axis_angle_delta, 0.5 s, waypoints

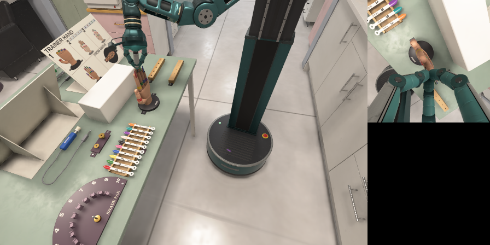R 405 -477 1110, 3 -22 -97, -81 -58 11, 0, tips 0 -6 152, 7 4 153, -7 4 152. Base. Camera 922 9 1556, -54 -30 -79, -41 91 -7

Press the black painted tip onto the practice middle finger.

position: 0.0 -0.1 0.1; rotation: -0.86 -0.48 -0.19 0.2; gripper: 0.8; thumb: 0.1 1.5 -0.8; index: -1.9 -1.4 -1.5; middle: 1.8 -1.1 -1.4
